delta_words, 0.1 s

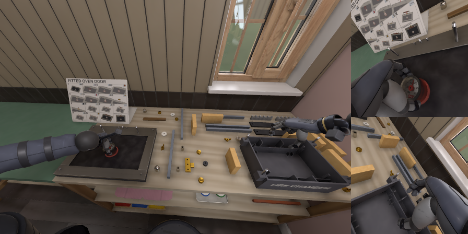R 463 415 312, 0 100 0, -45 0 89, 63, tips 15 8 124, 23 86 126, 6 86 125, -10 40 66, -21 39 60. L -353 540 353, 0 100 0, 47 0 -88, 52, tips 15 -11 124, 24 -78 125, 6 -78 125, -10 -43 56, -22 -42 51. Base. Head 8 42. Camera 600, 0 67 74, 100 0 0

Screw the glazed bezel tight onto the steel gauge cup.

R right 0 open 1t500500500m500500500r500500500l500500500 L away 1 cw 22 close 15t501479497i499511498m500511497r500500500l500500500 B500500500
